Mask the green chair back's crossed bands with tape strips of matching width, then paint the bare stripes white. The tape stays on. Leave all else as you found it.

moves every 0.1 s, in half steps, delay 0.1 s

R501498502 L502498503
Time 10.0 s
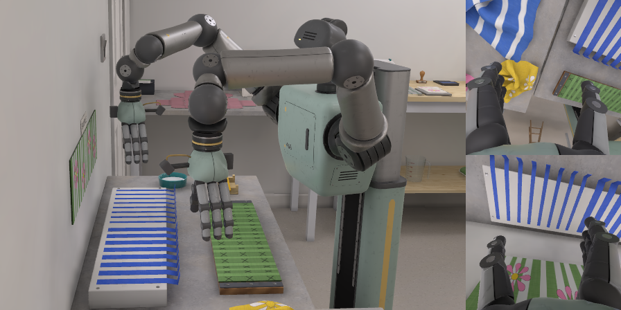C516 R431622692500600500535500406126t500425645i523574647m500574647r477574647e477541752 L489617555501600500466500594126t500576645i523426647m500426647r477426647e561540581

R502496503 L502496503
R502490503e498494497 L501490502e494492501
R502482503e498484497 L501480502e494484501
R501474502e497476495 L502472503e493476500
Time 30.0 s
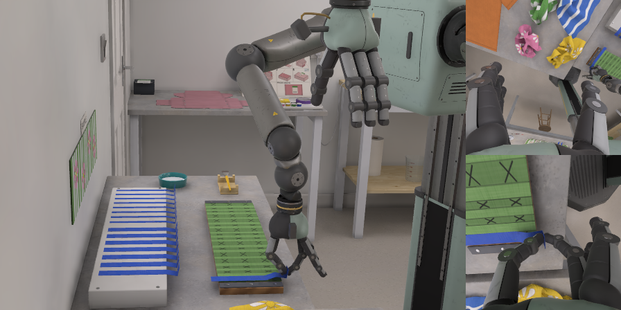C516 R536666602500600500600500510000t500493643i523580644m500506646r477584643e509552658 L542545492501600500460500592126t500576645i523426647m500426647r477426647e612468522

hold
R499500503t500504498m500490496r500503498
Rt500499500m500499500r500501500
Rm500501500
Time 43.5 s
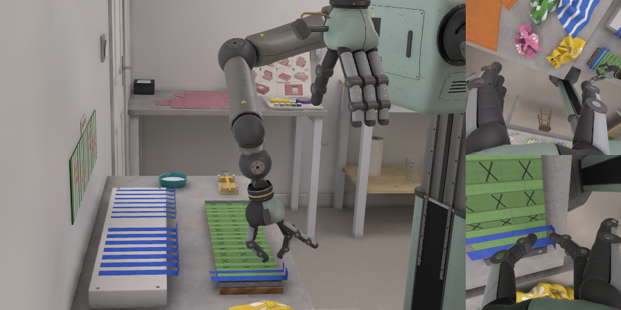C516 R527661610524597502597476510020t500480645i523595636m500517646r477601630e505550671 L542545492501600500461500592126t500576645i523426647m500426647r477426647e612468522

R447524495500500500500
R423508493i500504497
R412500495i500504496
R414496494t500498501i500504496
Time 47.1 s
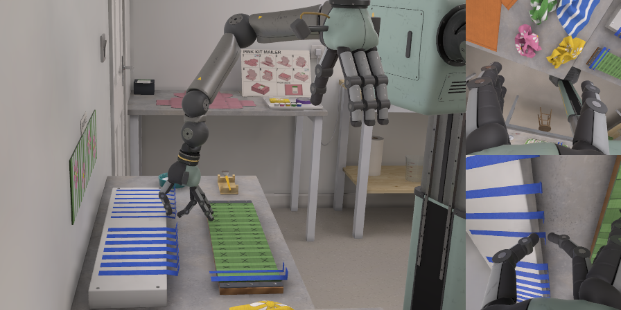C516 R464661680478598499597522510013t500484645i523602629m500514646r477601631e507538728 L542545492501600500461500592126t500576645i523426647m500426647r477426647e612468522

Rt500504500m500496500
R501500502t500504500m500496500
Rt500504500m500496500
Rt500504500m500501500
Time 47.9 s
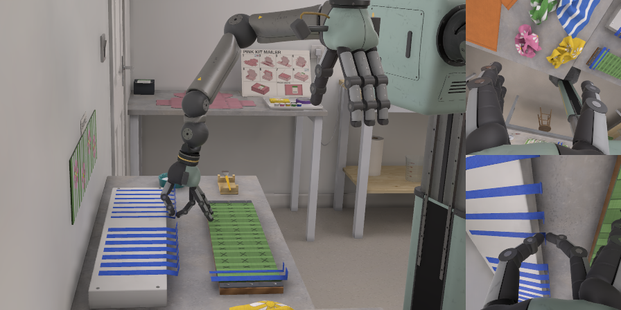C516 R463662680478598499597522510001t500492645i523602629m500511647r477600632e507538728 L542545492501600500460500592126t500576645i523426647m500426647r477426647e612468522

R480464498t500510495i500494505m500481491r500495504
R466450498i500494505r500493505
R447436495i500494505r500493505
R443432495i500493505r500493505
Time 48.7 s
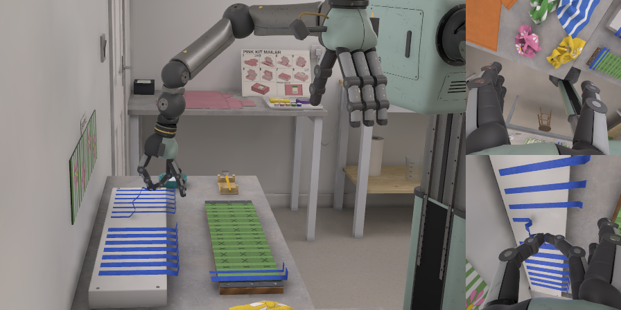C516 R446640678478598499597522509000t500494643i523588639m500507645r477586641e506530727 L542545492501600500461500592126t500576645i523426647m500426647r477426647e612468522

R498428501i500493504r500498501
R511432503i500493503e505464509
R517438501r500498501
R534454493
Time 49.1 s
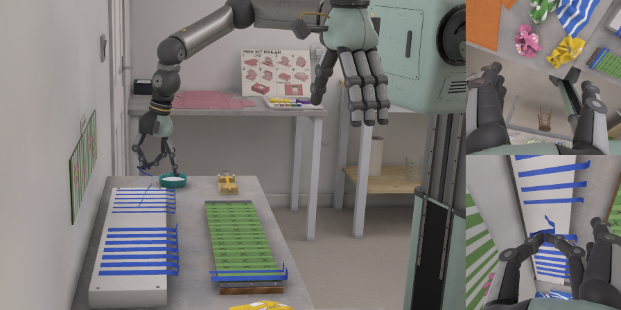C516 R444624678478598498597522510000t500494644i523580644m500507645r477584643e507523729 L542545492501600500460500592126t500576645i523426647m500426647r477426647e613468522

R550472478
R557488451499500498500
R558496422
R559500405501500497500
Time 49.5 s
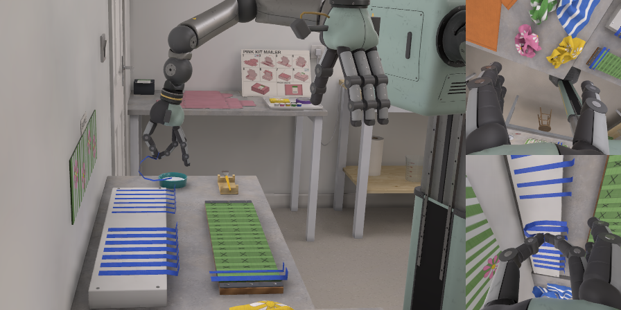C516 R453618673478598498597522509000t500494644i523577645m500507645r477582644e508520731 L542545493501600500460500592126t500576645i523426647m500426647r477426647e612468522

R560500402
R559498405501500497500e474488427
R562498406500500496500e476484423
R560496407e479490417
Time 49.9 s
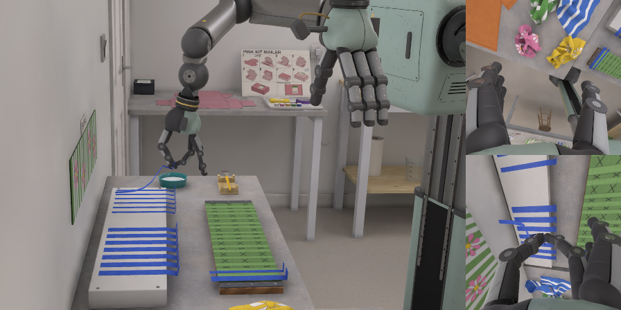C516 R466618652480598499597520509000t500494644i523577645m500507645r477582644e503519718 L542545492501600500460500592126t500576645i523426647m500426647r477426647e612468522

R561500408
R558498408499500498500
R558498408
R558502410501498497500
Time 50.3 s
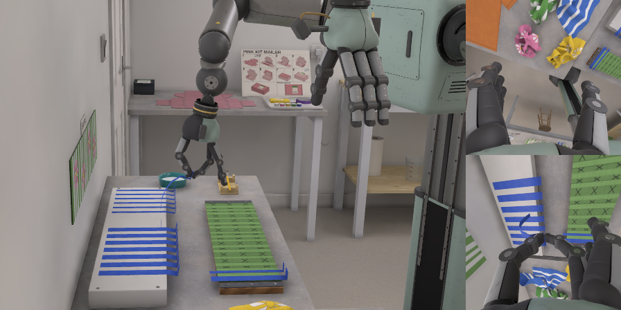C516 R479618631481598498598519509000t500494644i523577645m500507645r477582644e499518700 L542545492501600500461500592126t500576645i523426647m500426647r477426647e613468522

R561512416
R554544443499500498500e502530431
R553572472e502544454
R564572498499500498500e503548475
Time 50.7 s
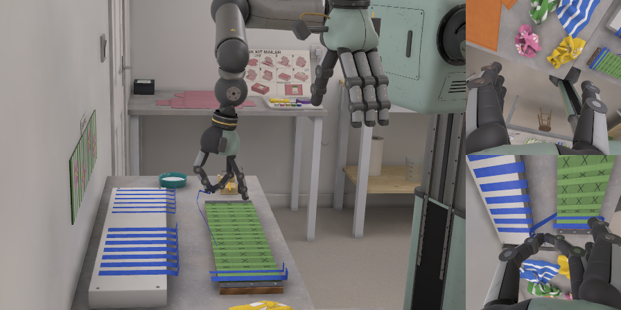C516 R491622614483598499598517510000t500494644i523577645m500507645r477582644e499522682 L542545492501600500461500592126t500576645i523426647m500426647r477426647e613467521

R583558512500500496500e504544483
R594542515500500496500e504532483
R603540514500500493500
R599546512499500491500
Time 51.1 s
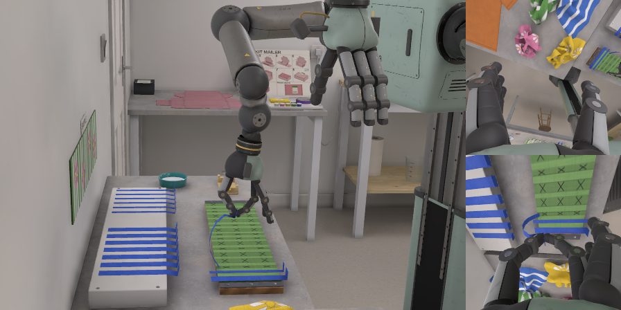C516 R508636614485599499598515510000t500494644i523577645m500507645r477582644e500530677 L542545492501600500461500592126t500576645i523426647m500426647r477426647e613467521

R589558511500500488500
R571572508502500487500
R557584509501500490500
R542578507499500491500
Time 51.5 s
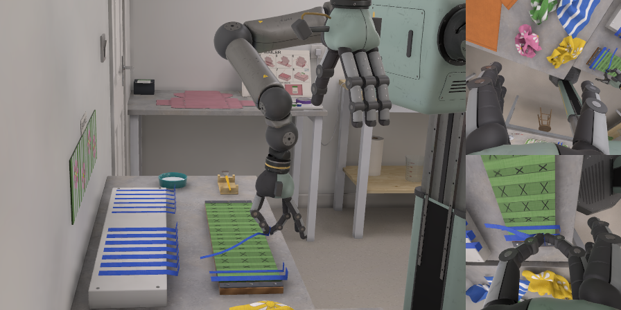C516 R527649616493600499599507510000t500494644i523577645m500507645r477582644e502542674 L543545492501600500460500592126t500576645i523426647m500426647r477426647e613468522

R529570505500500493500
R517554504500500493500
R509538504499500494500
R504518502
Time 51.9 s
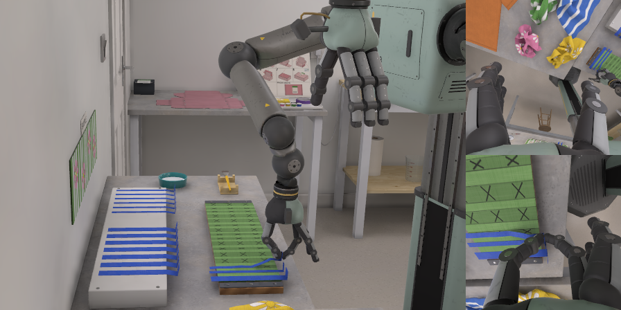C516 R534664617498600500600502510000t500494644i523577645m500507645r477582644e505553672 L542545492501600500461500592126t500576645i523426647m500426647r477426647e613468522

hold
hold
hold
hold
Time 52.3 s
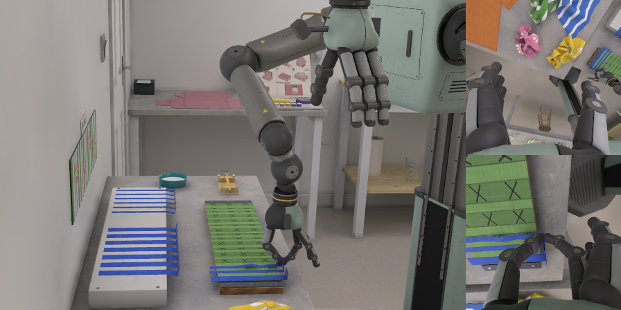C516 R534667617500600499600500509000t500494644i523577645m500507645r477582644e505555673 L542545492501600500461500592126t500576645i523426647m500426647r477426647e613468522

hold
hold
hold
hold
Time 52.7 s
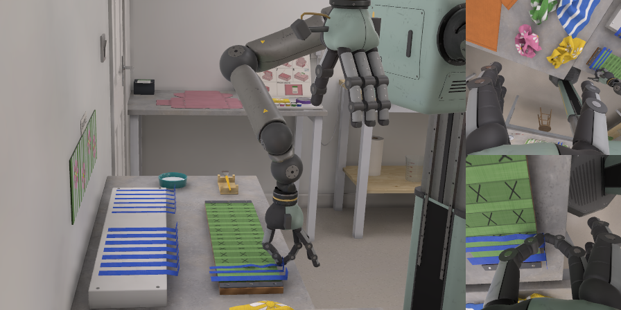C516 R534666617500600499600500509000t500494644i523577645m500507645r477582644e505555673 L542545492501600500460500592126t500576645i523426647m500426647r477426647e612468522

R500500504
hold
hold
hold
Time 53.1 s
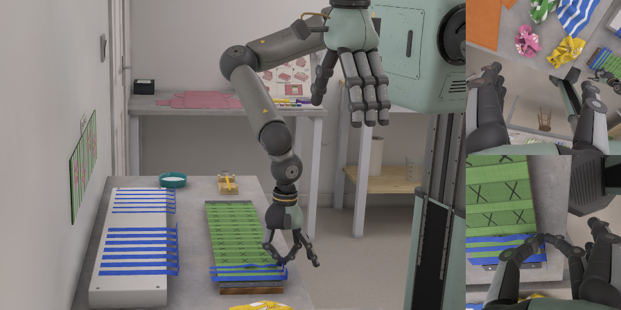C516 R534667617500600499600500510000t500494644i523577645m500507645r477582644e505555673 L542545492501600500461500592126t500576645i523426647m500426647r477426647e612468522

R499500503502500499500t500504498m500491496
Rt500501500m500499500
Rt500499500m500501500
hold
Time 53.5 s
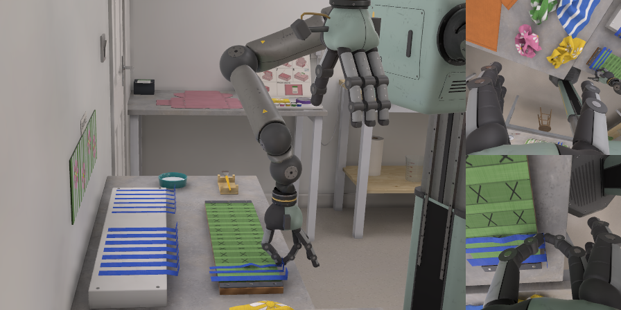C516 R534667617500600500600500510000t500493644i523577645m500508646r477582644e506555673 L542545492501600500461500592126t500576645i523426647m500426647r477426647e612468522

R499500503t500499499m500500499
R499502503t500498500i500502499m500501500r500501499
R499504503t500493500i500503499m500505500r500503499
R499506503t500490501i500512494m500509500r500512493
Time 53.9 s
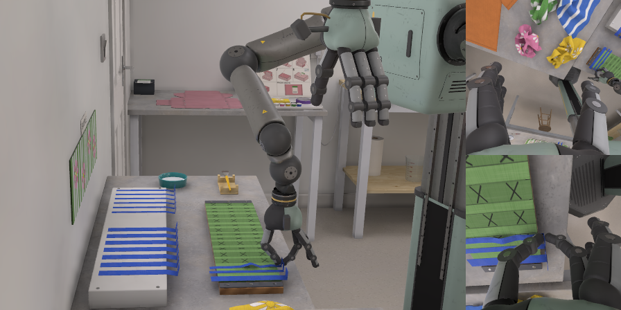C516 R534667617500600500600500510000t500492644i523578645m500510646r477582644e506555673 L542545492501600500461500592126t500576645i523426647m500426647r477426647e612468522

Rt500490501i500514492m500507500r500512492
R499498506t500489502i500514492
R499482506500500496500t500489503i500512492m500501501r500512491
R497464502500500488500t500491502i500510493r500512490
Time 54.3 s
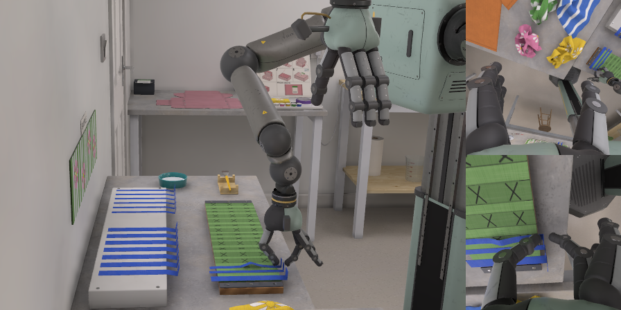C516 R534667617500600500600500510014t500485643i523592638m500517646r477591639e506555673 L543545492501600500460500592126t500576645i523426647m500426647r477426647e612468522

R484458501501498478500t500498501i500507494
R470466497502498473500t500502500
R461488498504500472500
R460512496503500475500
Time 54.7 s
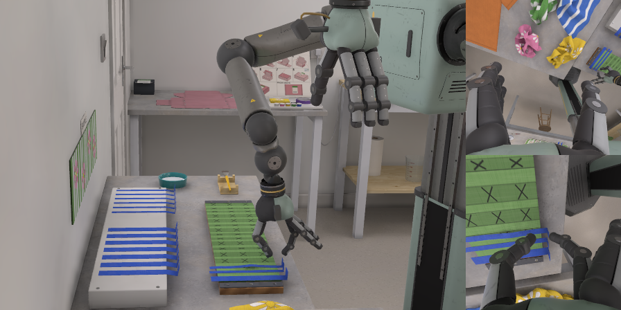C516 R530660617514599501598486510021t500479645i523601630m500517647r477599632e503550677 L542545492501600500461500592126t500576645i523426647m500426647r477426647e612468522

R461530498501500486500
R460534496
R444522497
R424506495
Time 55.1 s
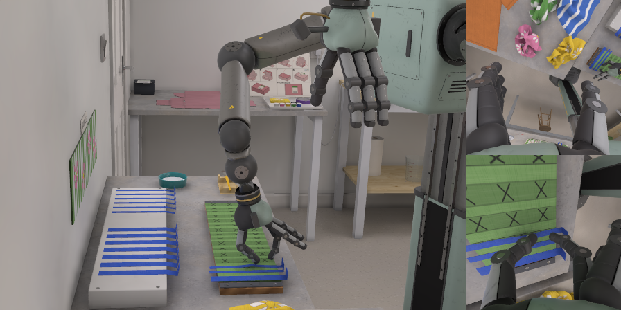C516 R522665616526596503596474510018t500481645i523602629m500517647r477599632e504553675 L542545492501600500461500592126t500576645i523426647m500426647r477426647e613468522

R410500495
R409496493499500503500
R415478491499500510500t500497501
R424458491499500517500
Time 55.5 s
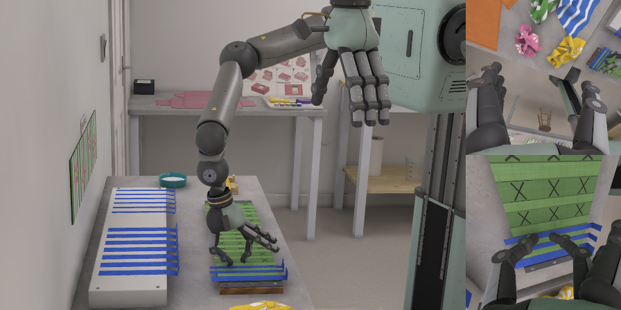C516 R504666614526597502596474510017t500482645i523602629m500517647r477599632e505551669 L542545492501600500460500592126t500576645i523426647m500426647r477426647e613468522

R433452475498500527500t500499500
R442458458496500535500
R448468445495500538500
R449476440495502538500
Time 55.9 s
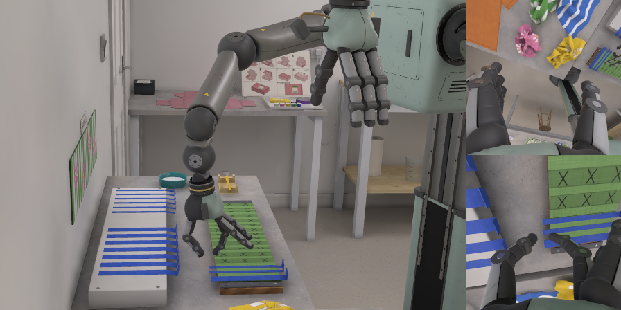C516 R488658608507600501599493510019t500481645i523602629m500517647r477599632e504545666 L542545492501600500461500592126t500576645i523426647m500426647r477426647e613467522

R452488441497502537500
R456498452498500532500
R467514469498500520500
R477524489498500508500
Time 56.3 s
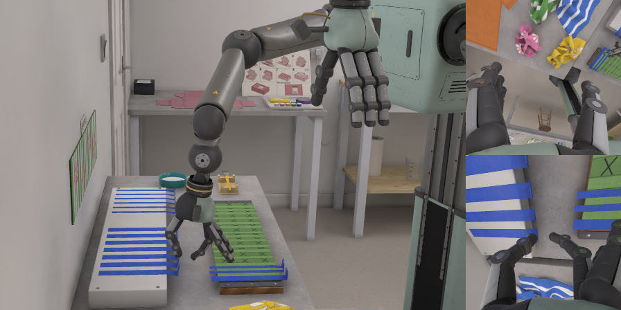C516 R476655595481598499598519510019t500481645i523602629m500517647r477599632e508544657 L542545492501600500460500592126t500576645i523426647m500426647r477426647e613468522

R487518498
hold
hold
R504498502
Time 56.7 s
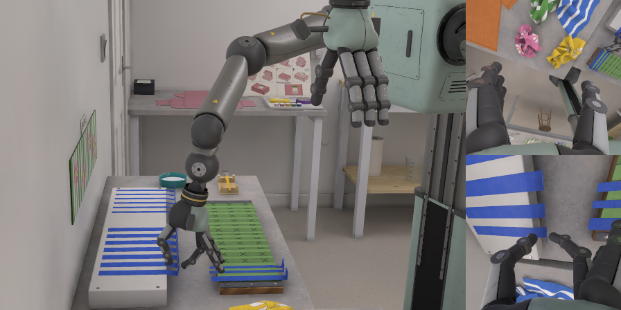C516 R473659593478597498597522509019t500481645i523602629m500517647r477599632e510547654 L542545492501600500461500592126t500576645i523426647m500426647r477426647e613467522

hold
hold
hold
R501510502t500502500m500498500r500503497
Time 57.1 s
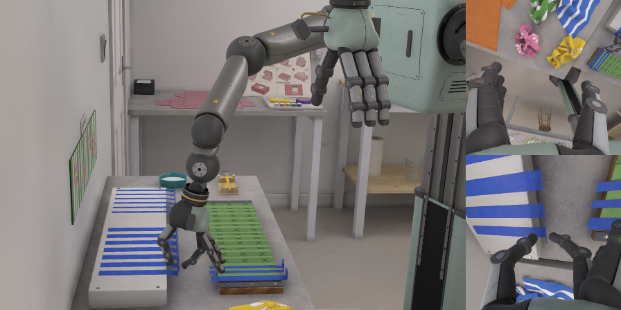C516 R473659593478597498597522509019t500481645i523602629m500517647r477599632e510547654 L542545492501600500461500592126t500576645i523426647m500426647r477426647e613467522

R501518502t500505500m500494500
R501514502
Rt500505500m500494500
Rt500505500m500494500
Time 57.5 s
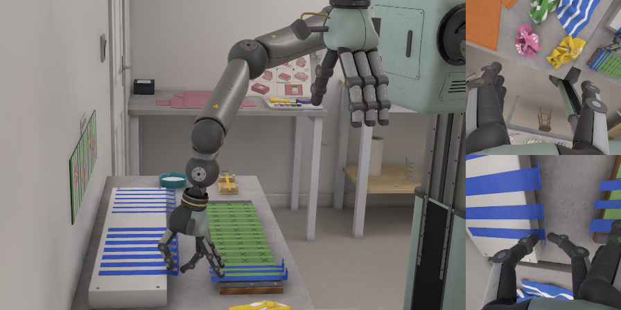C516 R473661593478597498597522509011t500484645i523602629m500513647r477599632e511549653 L542545492501600500461500592126t500576645i523426647m500426647r477426647e613467522

Rt500505500m500494500
Rt500505500m500499500
Rt500505500m500500499
Rt500505500m500500499
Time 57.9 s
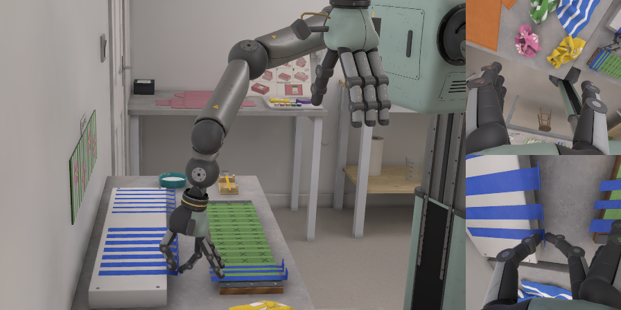C516 R473661593478598498597522510002t500489645i523602629m500509648r477599633e511549653 L543545492501600500461500592126t500576645i523426647m500426647r477426647e613467522

Rt500501499m500493498
Rt500504497i500496503m500487495r500501499
R500496504t500508495i500494505m500481491r500498501
R492482502t500510495i500494505m500480490r500495504
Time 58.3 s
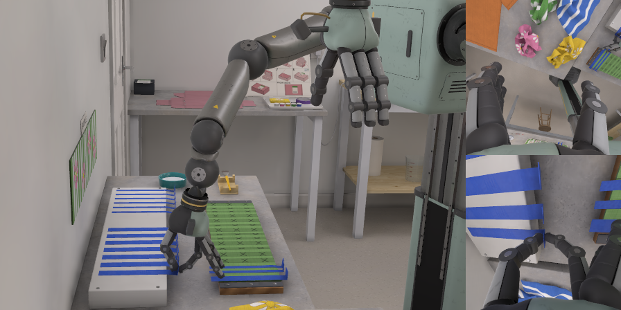C516 R473661593478598498597522510000t500492644i523601630m500508647r477598633e511549653 L542545492501600500461500592126t500576645i523426647m500426647r477426647e613467522

R479466501i500494505r500495504
R464450499i500494505m500482491r500497502
R456438497i500493505r500498502
R447428498i500493504r500498501
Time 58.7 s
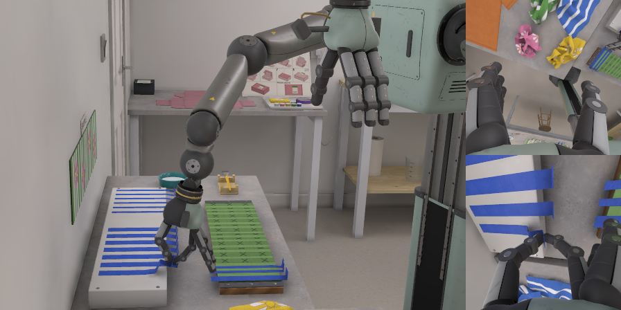C516 R468655593478597498597522509000t500493644i523594636m500506646r477591638e510545652 L542545492501600500461500592126t500576645i523426647m500426647r477426647e613467522

R439424496i500493504r500498501
R447426498i500493504
R457426498i500493504
R479430501i500493503
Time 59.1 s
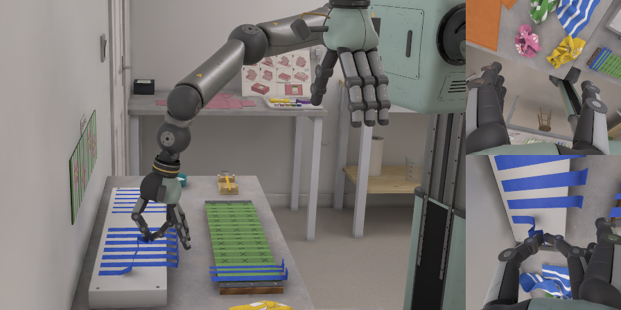C516 R455640591478598498597522509000t500493644i523586641m500506646r477585642e511538649 L542545492501600500461500592126t500576645i523426647m500426647r477426647e613467522

R498430504e492452502
R510430505i500496502e488448512
R517436508
R533454512
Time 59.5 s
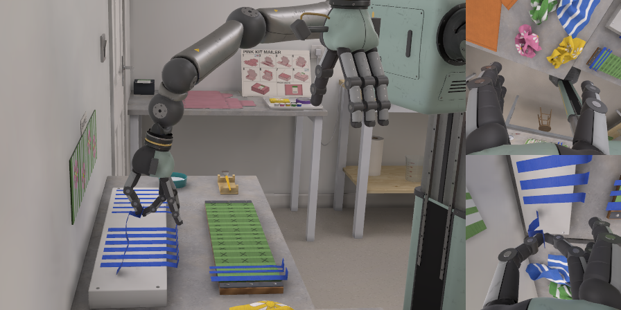C516 R453625591478597498597522509000t500493644i523579644m500506646r477584643e509528651 L542545492501600500461500592126t500576645i523426647m500426647r477426647e613467521

R549472522
R555486536501500497500
R555494548
R555498555501500497500
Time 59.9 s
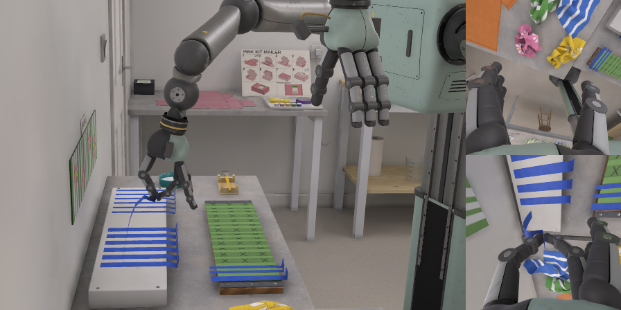C516 R462618595478598498597522509000t500493644i523577645m500506646r477584643e504521661 L542545492501600500461500592126t500576645i523426647m500426647r477426647e613467521

R552500555
R551500553500500496500
R554498554
R554498554501500497500
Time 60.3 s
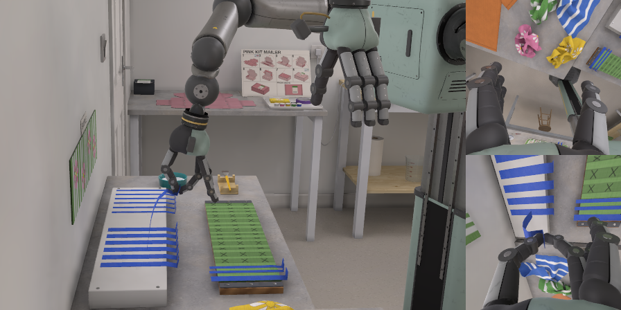C516 R473618606480598498597520509000t500493644i523577646m500506646r477584643e500519675 L542545492501600500461500592126t500576645i523426647m500426647r477426647e613467521

R551500553501500497500e496494543
R552506555501500494500
R551518548
R551548537
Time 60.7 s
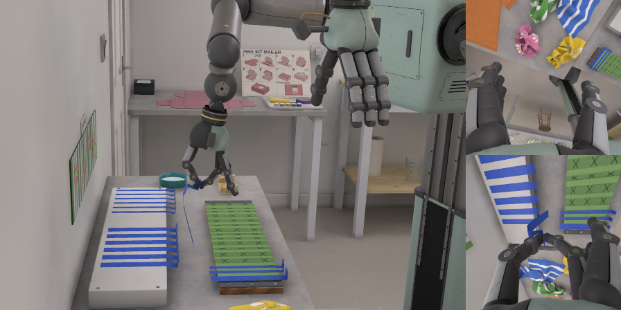C516 R484618617482598498598518510000t500493644i523577646m500506646r477584643e499518686 L542545492501600500460500592126t500576645i523426647m500426647r477426647e613468522

R551572522
R564570512501500497500
R585558511
R599542512500500496500e501528483
